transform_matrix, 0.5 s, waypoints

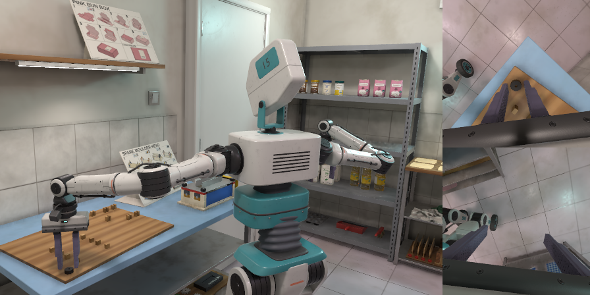R 220 -439 172, 0 0 -100, 0 -100 0, 128. L 110 733 45, 0 0 -100, 27 96 0, 36. Base. Camera -1027 819 635, 86 -47 -19, -48 -88 3
right matrix: 1.000 -0.001 -0.003 0.220 -0.001 -1.000 -0.001 -0.439 -0.003 0.001 -1.000 0.172; gripper: 0.128
left matrix: -0.963 0.268 -0.001 0.110 0.268 0.963 0.002 0.733 0.001 0.001 -1.000 0.045; gripper: 0.036
base: 0.000 0.000 0.000

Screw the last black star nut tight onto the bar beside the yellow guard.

left matrix: -0.963 0.268 0.000 0.110 0.268 0.963 0.002 0.732 0.000 0.002 -1.000 0.033
